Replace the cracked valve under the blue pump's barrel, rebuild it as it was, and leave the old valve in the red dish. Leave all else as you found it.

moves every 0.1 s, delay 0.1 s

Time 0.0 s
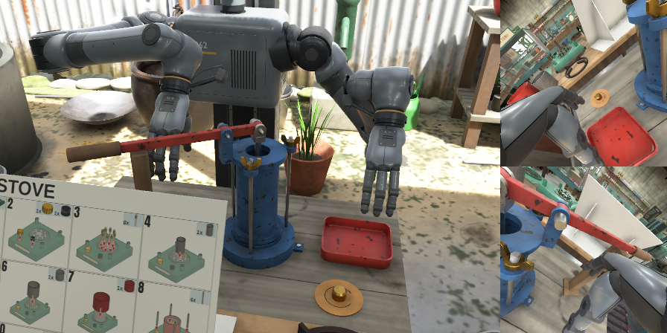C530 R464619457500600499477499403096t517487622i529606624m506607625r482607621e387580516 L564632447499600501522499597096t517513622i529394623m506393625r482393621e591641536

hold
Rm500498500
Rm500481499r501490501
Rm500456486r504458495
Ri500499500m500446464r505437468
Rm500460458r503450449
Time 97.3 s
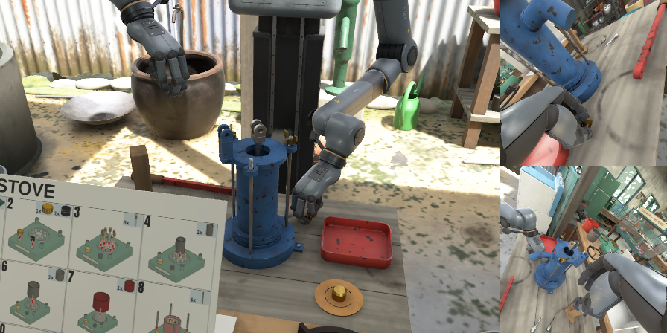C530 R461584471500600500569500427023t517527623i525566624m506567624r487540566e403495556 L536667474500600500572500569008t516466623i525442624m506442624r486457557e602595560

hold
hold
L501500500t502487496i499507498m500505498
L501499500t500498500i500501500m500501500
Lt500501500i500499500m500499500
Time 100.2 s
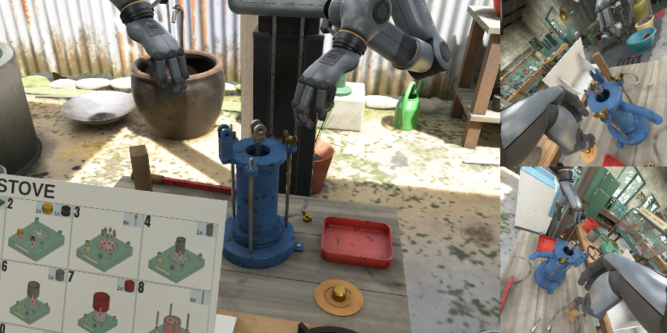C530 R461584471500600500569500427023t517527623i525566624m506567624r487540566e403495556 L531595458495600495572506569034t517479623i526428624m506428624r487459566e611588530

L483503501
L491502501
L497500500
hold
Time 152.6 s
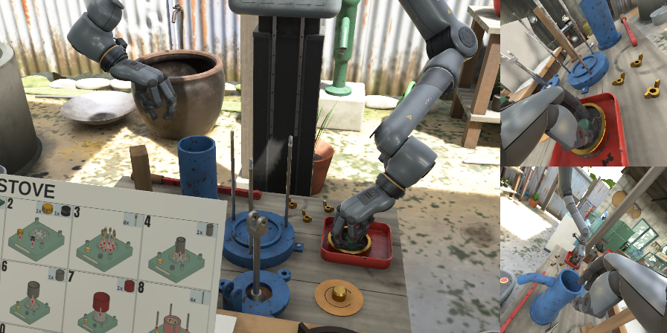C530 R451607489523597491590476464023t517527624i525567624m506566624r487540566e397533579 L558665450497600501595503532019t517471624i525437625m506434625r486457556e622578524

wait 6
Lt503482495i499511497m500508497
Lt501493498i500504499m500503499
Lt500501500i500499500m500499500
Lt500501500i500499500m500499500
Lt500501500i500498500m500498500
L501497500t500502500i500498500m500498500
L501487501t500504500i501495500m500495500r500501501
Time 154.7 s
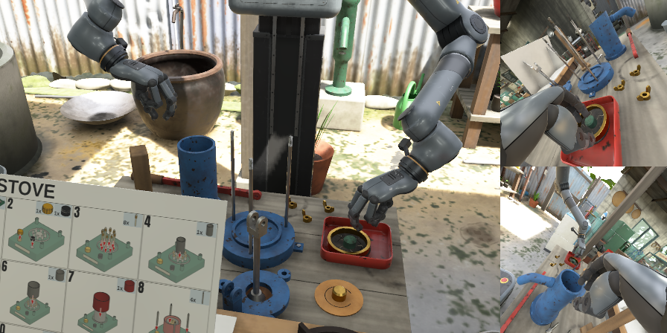C530 R451606489523597491590476464023t517527624i525567624m506566624r487540566e397533579 L567656453482598493592519535031t516477624i526429625m506430625r487460566e631574534

hold
hold
hold
Lt500494500i499506500m500506500
hold
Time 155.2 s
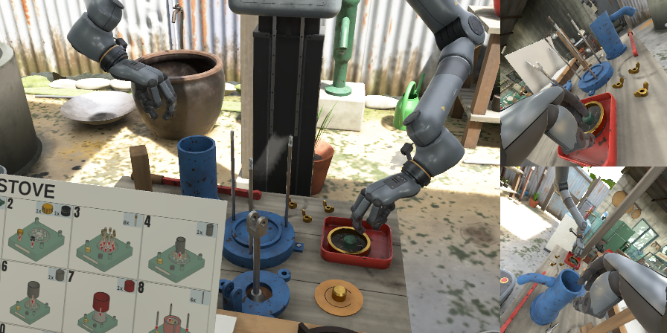C530 R451607489523597491590476464023t517527624i525567624m506566624r487540566e397533579 L568658454481598493591521536031t516477624i526430625m506430625r487460566e631575535

Lt500497499i500503499m500502499
Lt501494499i500505499m500503499
L500505500t500498500i500501500m500501500
L501514500
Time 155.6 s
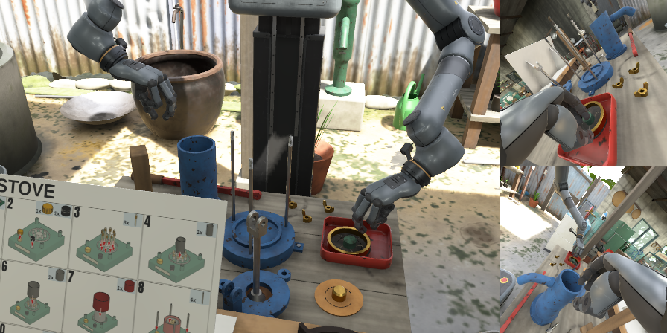C530 R451606489523597491590476464023t517527624i525567624m506566624r487540566e397533579 L568658454481598493591521536018t517470623i525436625m506436624r487460566e631575535

L501518500i500499500
L500516499t500501500
L500511500
hold
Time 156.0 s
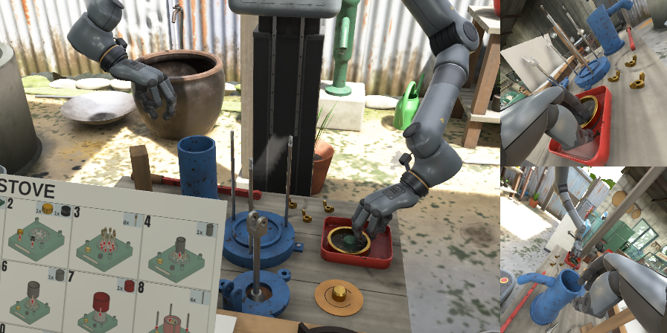C530 R451606489523597491590476464023t517527624i525567624m506566624r487540566e397533579 L568665454481598493591521536018t517470624i525436625m506436625r487460566e627578534

L500502501500501500500
hold
hold
hold
Lt500496500i500505500m500505500
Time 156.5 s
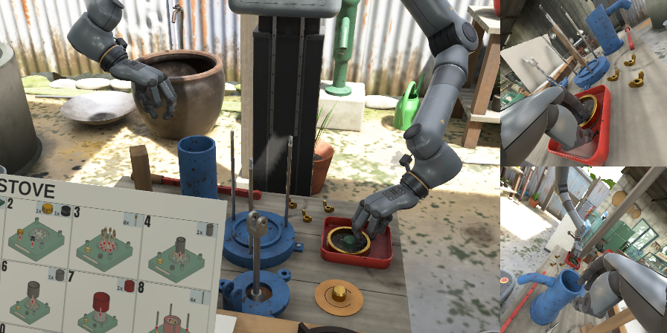C530 R451606489523597491590476464023t517527624i525567624m506566624r487540566e397533579 L568665454481598493591521535017t517470623i525436625m506436625r487460566e627578534

hold
Li499506500m500505500
Lt500497501i499506500m500500499
Lt500497501i500501500m500499500
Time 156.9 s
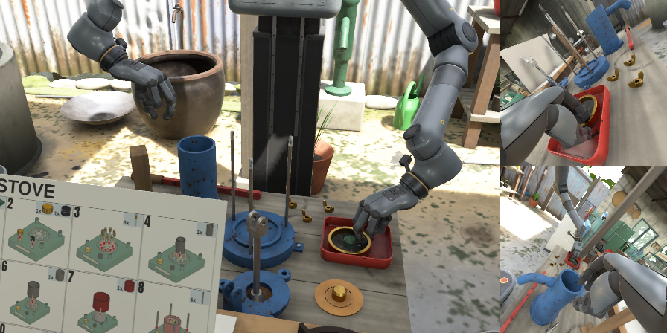C530 R451606489523597491590476464023t517527624i525567624m506566624r487540566e397533579 L568665454481598493591521535008t517466623i525441625m506441625r487460566e627578534

Lt500496500
Lt500495498i500505498m500502499
Lt501486494i499512496m500508497r500500498
Lt503477490i499517494m500512495r500500497
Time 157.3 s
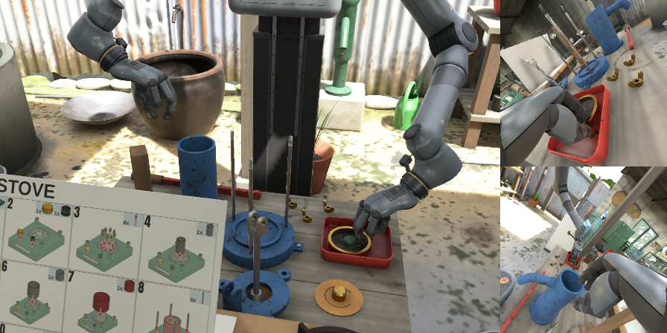C530 R451606489523597491590476464023t517527624i525567624m506566624r487540566e397533579 L568665454481598493591521535005t517463623i524443625m506441624r487460566e627578534

Lt504475489i499516494m500512495r500500497
L500498500t504475489r500500497
L500493500i499516494r500500497
L501486500499500502500r500500497
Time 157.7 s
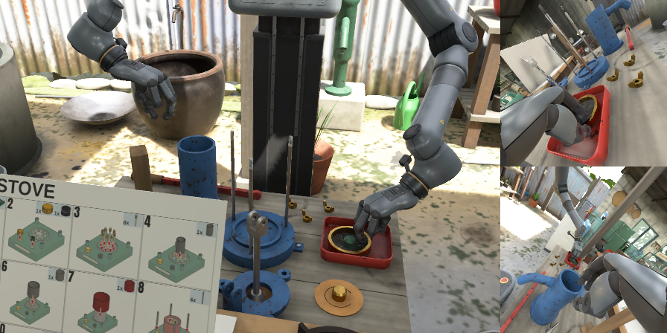C530 R451606489523597491590476464023t517527624i525567624m506566624r487540566e397533579 L568665454481598493591521535002t516462623i524444625m506443624r487460562e627578534

L501479500499499503500i499516493r500500497
L500474500499500503500
L500472500498500503500m500511494r500499498
L498477494498498503500e508492501
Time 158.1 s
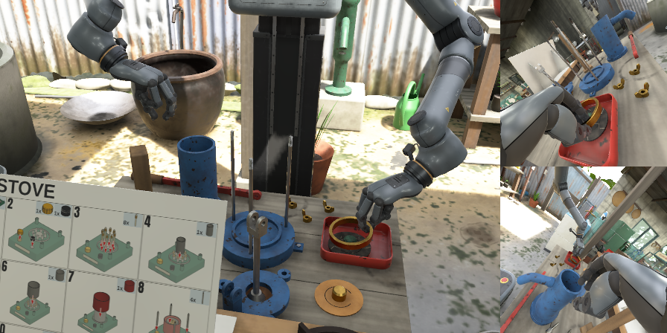C530 R451606489523597491590476464023t517527624i525567624m506566624r487540566e397533579 L568656454477597491590524535002t516462623i524444625m506443624r487460559e630575536

L493485482499496503500
L488494470500493502500r500499498
L483502461500490501500
L482507457499489501500
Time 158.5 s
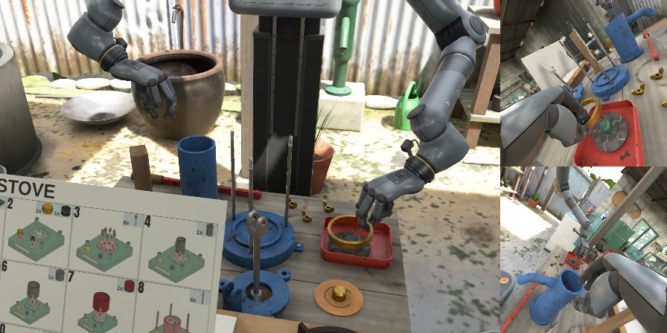C530 R451606489523597491590476464023t517527624i525567624m506566624r487540566e397533579 L565651444475596489586527542002t516462623i524444625m506443624r487458557e630575533

L482508457499489500500
L484507462500490500500
L486505468500491500500
L489504474499493500500
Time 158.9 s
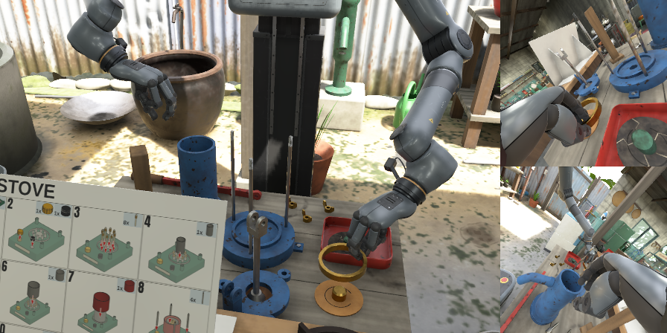C530 R451606489523597491590476464023t517527624i525567624m506566624r487540566e397533579 L557655427477596485579527555002t516462623i524444625m506443624r486458556e619579522

L492503481499495500500
L496502489499497500500
L498500496
hold
